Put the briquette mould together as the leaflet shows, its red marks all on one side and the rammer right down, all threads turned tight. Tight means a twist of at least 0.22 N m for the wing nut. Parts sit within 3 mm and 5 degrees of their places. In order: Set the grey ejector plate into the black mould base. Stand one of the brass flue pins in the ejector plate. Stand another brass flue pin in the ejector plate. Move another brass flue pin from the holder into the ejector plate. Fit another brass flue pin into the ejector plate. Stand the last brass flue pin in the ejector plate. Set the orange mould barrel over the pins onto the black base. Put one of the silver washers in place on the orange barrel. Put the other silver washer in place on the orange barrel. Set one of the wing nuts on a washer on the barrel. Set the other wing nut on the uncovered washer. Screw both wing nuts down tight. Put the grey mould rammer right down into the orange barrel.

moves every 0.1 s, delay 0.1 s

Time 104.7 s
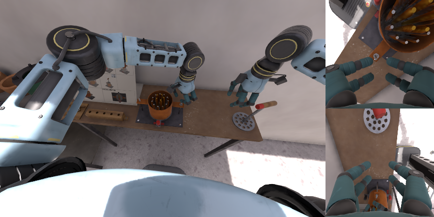C558 R579592322500600500489500401037t519474631i519527631m481528632r481473632e624545261 L524607336500600501439499579024t519520609i519480610m481480609r481520609e454539313 E507557

Rt500501500i500499500m500497500r500502500 L419487504499443500500e428485492
Rm500499500r500502500 L415489504499440500500e428487486
L415490503499440500500e430489480
L414491503499439500500e431492474
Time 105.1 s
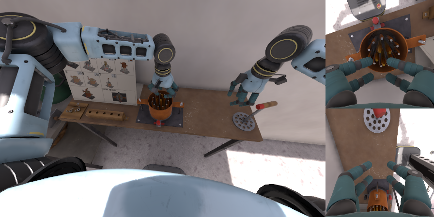C558 R580592322500600500489500401032t519476631i519524631m481524631r481475631e625545260 L500603338500600501405500531024t519520609i519480610m481480609r481520609e432533311 E507557

L414492503499439500500e434495469
L414493504499439501500
L414499504499439501500
L414505504499439501500
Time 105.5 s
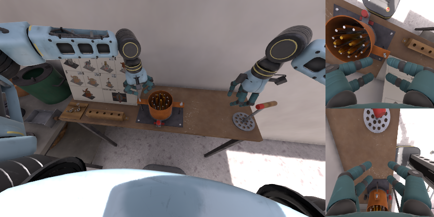C558 R580592322500600500489500401034t519475631i519525631m481525631r481475631e625545260 L474600339501600501406501466024t519520609i519480610m481480609r481520609e410531302 E507557

L414513503499439501500e452515460
L414519503499439501500e457517459
L415523503500439501500e462524460
L415526504500439501500e467529462
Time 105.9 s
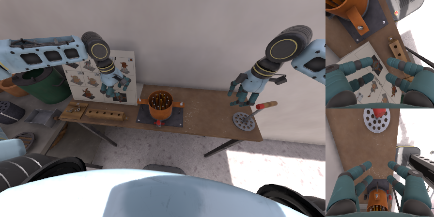C558 R580592322500600500489500401034t519475631i519525631m481525631r481475631e625545261 L444605341501600500454501411024t519520609i519480610m481480609r481520609e391537286 E507557

L414527504500438501500e472528463
L414527504499438501500
L414527503499439501500
L414528503499439501500
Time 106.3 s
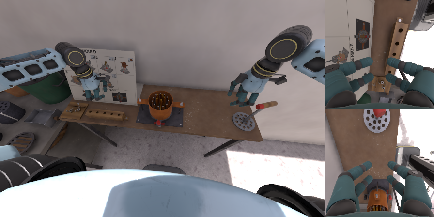C558 R580592322500600500489500401034t519475631i519525631m481525631r481475631e625545261 L418613343501600500518500402024t519520609i519480610m481480609r481520609e383545275 E507557

L414527503500439501500
L414527503500439502500
L415526503500440502500
L419527503500443502500
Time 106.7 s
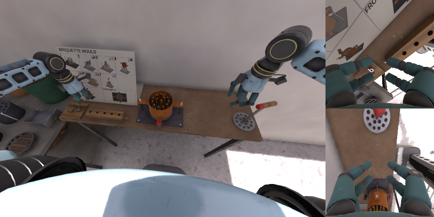C558 R580592322500600500489500401034t519475631i519525631m481525631r481475631e625545261 L395620344501600500569499428024t519520609i519480610m481480609r481520609e381548271 E507557

L431532502500451502500
L445537501501461502500
L463539500501474502500
L478536500501485502500
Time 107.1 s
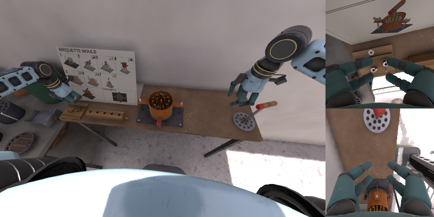C558 R580592322500600500489500401034t519475631i519525631m481525631r481475631e626545261 L374631345501600499596499471024t519520609i519480610m481480609r481520609e382550273 E507557

L490526499
L496516499
hold
hold
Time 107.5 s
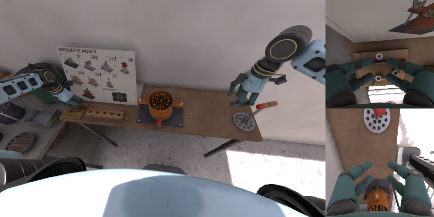C558 R580592322500600500489500401034t519475631i519525631m481525631r481475631e625545261 L370639345500600500598500480024t519520609i519480610m481480609r481520609e384552276 E507557

hold
L501499499500500500500
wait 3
L500499499
hold
R502500498
hold
hold
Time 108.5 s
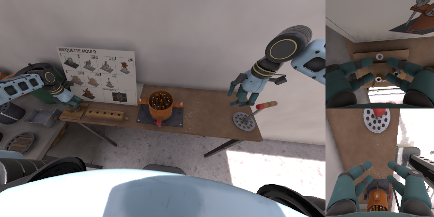C558 R580592322500600500489500401034t519475631i519525631m481525631r481475631e625545261 L370640345500600500598500480024t519520609i519480610m481480609r481520609e384553277 E507557

hold
hold
L501503499
L501507498
L501509498
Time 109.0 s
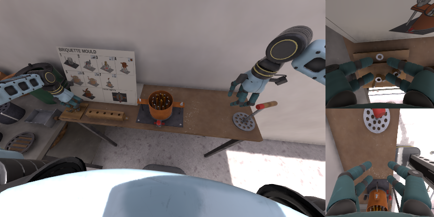C558 R580592322500600500489500401034t519475631i519525631m481525631r481475631e626545260 L370640345500600500598500480024t519520609i519480610m481480609r481520609e384553277 E507557

L501510498
L501507499
L501504499t500495500i500506500m500505500r500495500
hold
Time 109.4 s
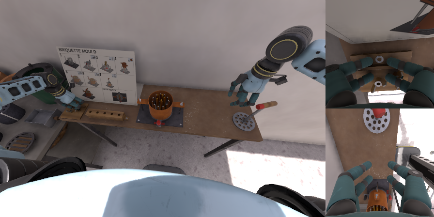C558 R580592322500600500489500401034t519475631i519525631m481525631r481475631e625545260 L370643345500600500598500480023t519519609i519481610m481481609r481518608e385554278 E507557

L500502499t500495500m500505499
Lt500495500i500506499m500505499r500496501
L500501499t500495500i500505500m500505500r500496501
Lt500495500i500505500m500505500r500496501
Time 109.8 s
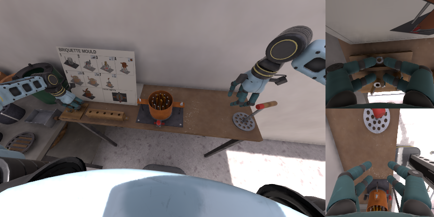C558 R580592322500600500489500401034t519475631i519525631m481525631r481475631e625545260 L370643345500600500598500480010t519513609i519487609m481486609r481513608e385554278 E507557

Lt500495500i500505500m500505500r500496501
Lt500499500i500501500m500505500r500496501
Lt500500499i500500499m500505500r500496500
Lm500505500r500495500
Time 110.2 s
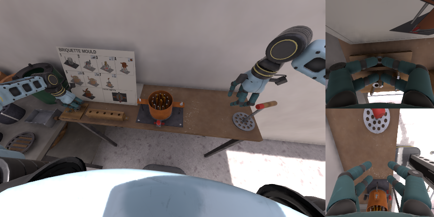C558 R580592322500600500489500401034t519475631i519525631m481525631r481475631e625545261 L370643345500600500598500480006t519511610i519489610m481492609r481509609e385554278 E507557

Lt500498499i500502499m500500499r500501500
Lt500497499i500504498m500502498r500499499
Lt500496498i500505497m500502497r500498498
hold
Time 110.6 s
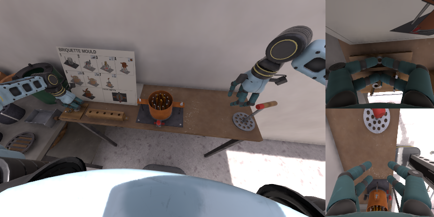C558 R580592322500600500489500401034t519475631i519525631m481525631r481475631e625545260 L370643345500600500598500480006t519511609i519489609m481493608r481507608e385554278 E507557

hold
L500498498
L500496498
L500492499
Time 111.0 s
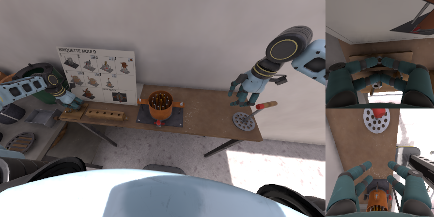C558 R580592322500600500489500401034t519475631i519525631m481525631r481475631e625545260 L370643345500600500598500480006t519510609i519489609m481494608r481507608e385554278 E507557

L501489499
L501487499
L501487499
L500490499
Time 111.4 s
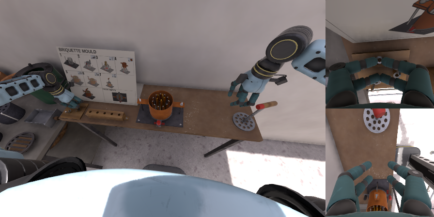C558 R580592322500600500489500401034t519475631i519525631m481525631r481475631e626545260 L370640345500600500598500480006t519510609i519489609m481494608r481507608e384553276 E507557

L500493499
hold
hold
hold
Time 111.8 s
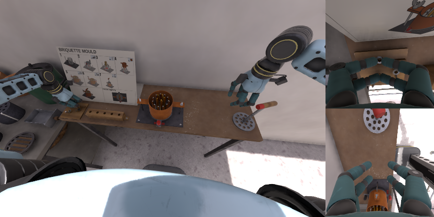C558 R580592322500600500489500401034t519475631i519525631m481525631r481475631e626545260 L370638345500600500598500480006t519510609i519489609m481494608r481507608e384553276 E507557

hold
hold
L501499499
L502499498
L503499498
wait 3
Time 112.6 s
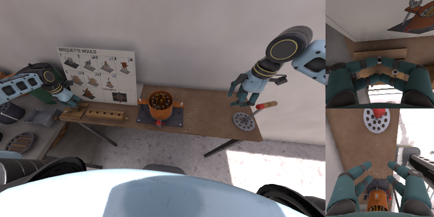C558 R580592322500600500489500401034t519475631i519525631m481525631r481475631e626545260 L370638345500600500598500480006t519510609i519489609m481494608r481507608e384553276 E507557

L504484499500501500500
L512469498500503500500
L532461496500508500500
L553461494500513500500
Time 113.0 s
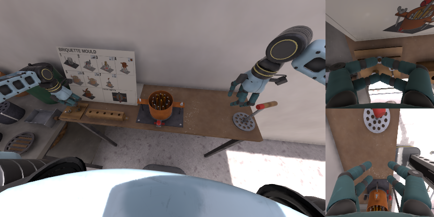C558 R580592322500600500489500401034t519475631i519525631m481525631r481475631e626545260 L372633345500600500598500478006t519510609i519489609m481494608r481507608e383552274 E507557

L571466492500518500500
L580469491500521500500
L584472491500522500500
L586473490500522499500
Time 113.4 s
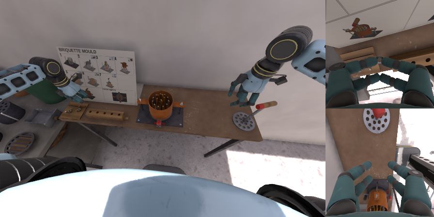C558 R580592322500600500489500401034t519475631i519525631m481525631r481475631e626545261 L393622343499600501592501461006t519510609i519489609m481494608r481507608e381551269 E507557

L587474490499522499500
L587474489499523499500e512486525
L587475489499523499500
L587477489499523499500
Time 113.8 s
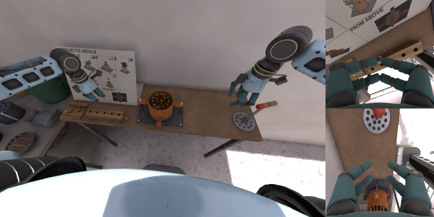C558 R580592322500600500489500401034t519475631i519525631m481525631r481475631e625545260 L423613340499600501578501437006t519510609i519489609m481494608r481507608e383547275 E507557

L588481489499523499500
L588486489499523499500
L586494489499522499500e537485546
L579502490500521499500e541487544
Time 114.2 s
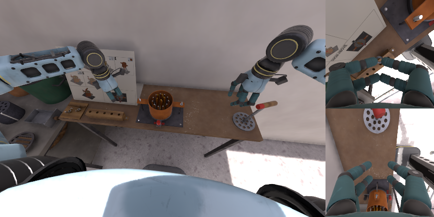C558 R580592322500600500489500401034t519475631i519525631m481525631r481475631e625545260 L447608338499600500563501422006t519510609i519489609m481494608r481507608e389543285 E507557

L559512492500516499500e534494534
L538519494
L519518496
L508512497500502499500
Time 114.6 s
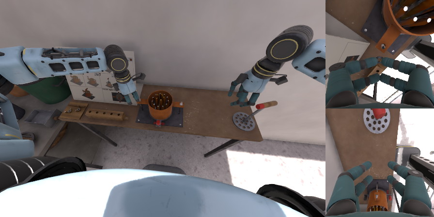C558 R580592322500600500489500401034t519475631i519525631m481525631r481475631e625545260 L465611336499600500549501413006t519510609i519489609m481494608r481507608e400540297 E507557

L503505498500501499500
hold
hold
L500500499
hold
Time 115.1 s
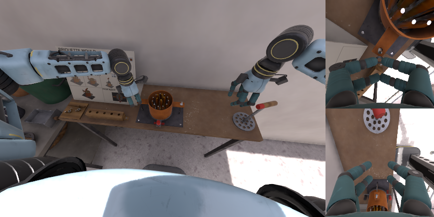C558 R580592322500600500489500401034t519475631i519525631m481525631r481475631e625545260 L466614336500600500548500412006t519510609i519489609m481494608r481507608e401541298 E507557

hold
hold
hold
L499500499
hold
L498500499
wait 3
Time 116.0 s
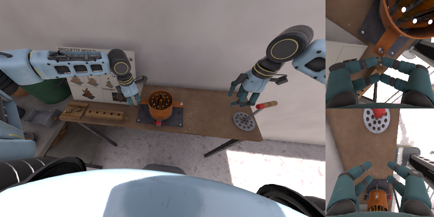C558 R580592322500600500489500401034t519475631i519525631m481525631r481475631e625545260 L466614336500600500548500412006t519510609i519489609m481494608r481507608e401541298 E507557

hold
L505500501
L510501503
L511501503
hold
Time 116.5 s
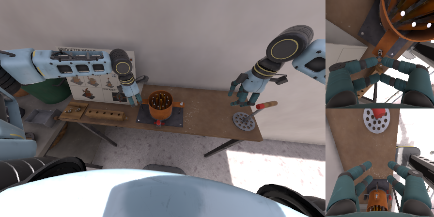C558 R580592322500600500489500401034t519475631i519525631m481525631r481475631e625545260 L468614336500600500548500412006t519510609i519489609m481494608r481507608e402541299 E507557

L503502501
L501503500
L500505500
L500505499
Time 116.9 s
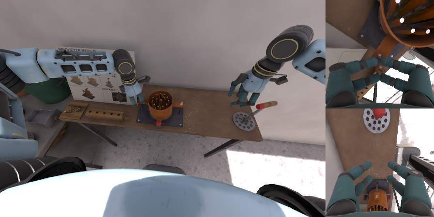C558 R580592322500600500489500401034t519475631i519525631m481525631r481475631e625545260 L469615337500600500548500412006t519510609i519489609m481494608r481507608e404542300 E507557

L500504499
hold
hold
L499500499
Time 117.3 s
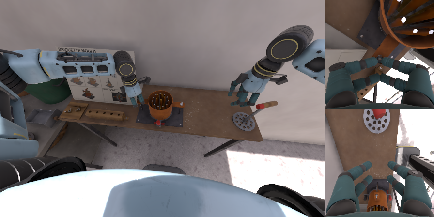C558 R580592322500600500489500401034t519475631i519525631m481525631r481475631e625545260 L469616337500600500548500412006t519510609i519489609m481494608r481507608e404542301 E507557

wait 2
L499502499
L500505499t500498499i500504497
L500506499t500499500i500501499m500501500r500499500
L500506499t500501500i500499500m500499500r500501500
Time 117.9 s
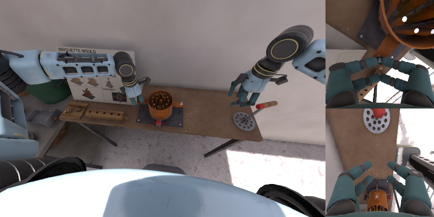C558 R580592322500600500489500401034t519475631i519525631m481525631r481475631e625545260 L469617337500600500548500412006t519510609i519489609m481494608r481507608e404543301 E507557

Lt500503500i500496500m500497500r500503500
Lt500506500i500494500m500494500r500506500
Lt500507500i500493500m500490501r500509501
L499497499i500496500r500508501
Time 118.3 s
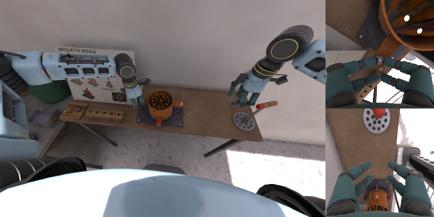C558 R580592322500600500489500401034t519475631i519525631m481525631r481475631e625545260 L469618337500600500548500412014t519514609i519485609m481490608r481510608e404543301 E507557

L499485499r500506501
L499470499m500497500
L500456499
L500449499e498481495
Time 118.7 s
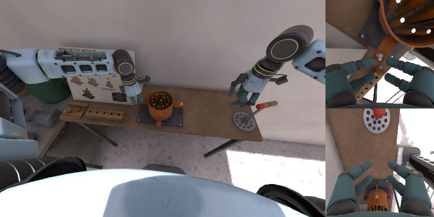C558 R580592322500600500489500401034t519475631i519525631m481525631r481475631e625545260 L469613337500600500548500412020t519518609i519482609m481483609r481517609e404542300 E507557

L500451499e500481496
L500459499
L500474499
L499486499
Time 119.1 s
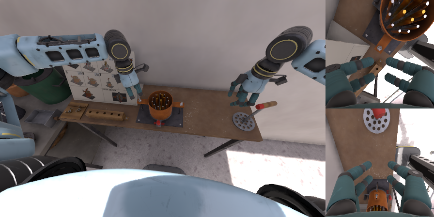C558 R580592322500600500489500401034t519475631i519525631m481525631r481475631e625545260 L469599337500600500548500412021t519518609i519482609m481482609r481518609e403537299 E507557

hold
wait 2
L500500499
Lt500502503i500498503m500498503r500502503
Lt500511513i500489513m500488513r500512513
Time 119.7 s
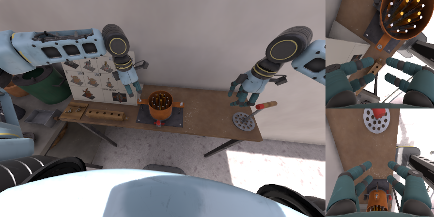C558 R580592322500600500489500401034t519475631i519525631m481525631r481475631e625545260 L469597337500600500548500412021t519518609i519482609m481482609r481518609e403536298 E507557

Lt500527520i500471521m500470521r500529521
Lt500538518i500459518m500459519r500541519
Lt500536509i500463510m500463511r500537511
Li500478503m500479503r500522503
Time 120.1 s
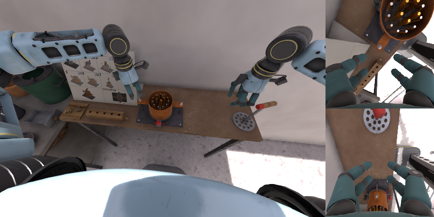C558 R580592322500600500489500401034t519475631i519525631m481525631r481475631e625545260 L469597337500600500548500412069t519543629i519459629m481459629r481541628e403536298 E507557

Lt500510500i500488500m500488500r500512500
Lt500503500
hold
L496500499500502500500t500488500i500511500m500511500r500489500
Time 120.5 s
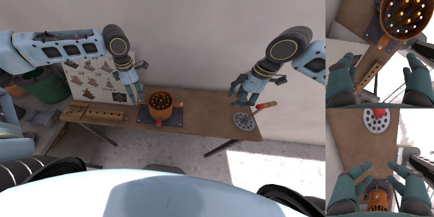C558 R580592322500600500489500401034t519475631i519525631m481525631r481475631e625545260 L469597337500600500548500412112t519566631i519434631m481434632r481566631e403536298 E507557

L491500499500507500500i500512500
L485501499500511500500t500489499
L481501499500514500500t500490499i500510499m500509499r500491499
L477503499500517500500t500489499i500510499m500509499r500490499
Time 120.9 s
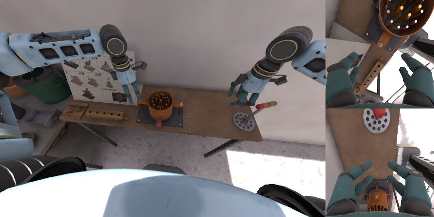C558 R580592322500600500489500401034t519475631i519525631m481525631r481475631e625545260 L466597337500600500542500409092t519553631i519445632m481445632r481555632e401536297 E507557

L472505499500521500500t500488500i500511499m500510499r500490499
L467506499500525500500t500487501i500512500m500510500r500489500
L464507500500527500500t500487500i500513500m500511500r500488500
L462508500500528500500t500488500i500513500m500512500r500488500
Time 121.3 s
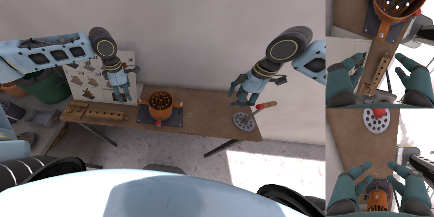C558 R580592322500600500489500401034t519475631i519525631m481525631r481475631e625545260 L456599337501600500516500401061t519536631i519460631m481458631r481541631e394540291 E507557

L460509500500529501500t500488500i500512500m500511500r500488500
L459510499500530501500t500488500i500512500m500512500r500488500
L459511499500531501500t500488500i500512500m500512500r500488500
L459511499500532500500t500495500i500512500m500512500r500488500
